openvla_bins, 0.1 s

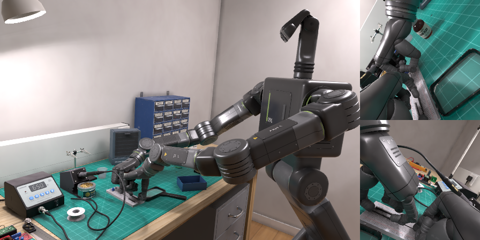R -228 276 1070, -13 95 -28, -61 -30 -74, 0, tips 22 44 80, 17 48 125, 6 44 74, -10 40 66, -22 38 60. L -171 296 1026, -20 98 1, 76 17 -62, 19, tips 17 -23 107, 18 -71 108, 6 -44 64, -10 -43 57, -22 -42 52. Camera 502, 7 -98 -18

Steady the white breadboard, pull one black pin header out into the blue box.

128 128 128 128 128 128 0 128 128 128 128 128 128 128 128 128 128 128 128 128 128 128 128 127 128 128 128 128 12 128 130 130 128 126 130 128 128 127 128 128 128 128 128 128
